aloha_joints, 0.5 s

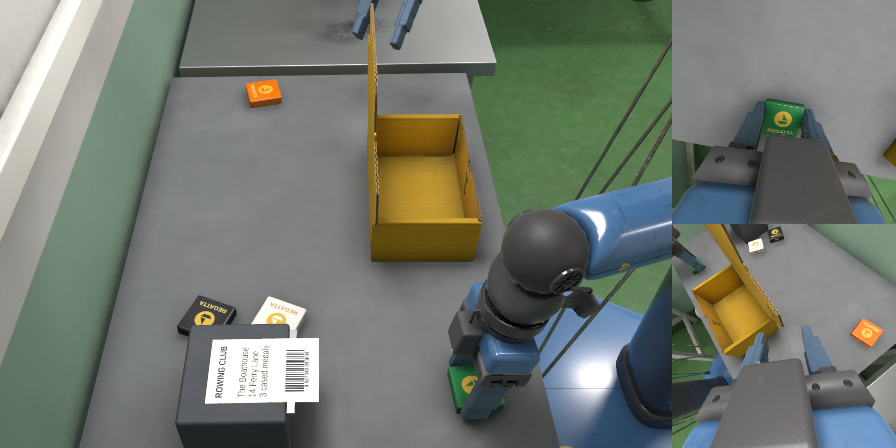R joints 22 -7 115 49 -97 -72, 443 -183 960, 36 66 -66, 88 -48 0, 50. L joints 21 -15 110 3 -85 -16, 359 310 818, 17 1 -99, 8 -100 0, 53. Torso joints 746. Base. Camera 505 714 1504, 0 -69 -73, -100 1 -1
[0.362, -0.267, 1.914, 0.047, -1.484, -0.277, 0.57, 0.384, -0.124, 2.001, 0.852, -1.688, -1.265, 0.53, 0.746, 0.000, 0.000, 0.000]

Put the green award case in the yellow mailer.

[0.349, -0.276, 1.990, 0.043, -1.545, -0.261, 0.51, 0.386, -0.125, 2.003, 0.853, -1.690, -1.265, 0.53, 0.746, 0.000, 0.000, 0.000]
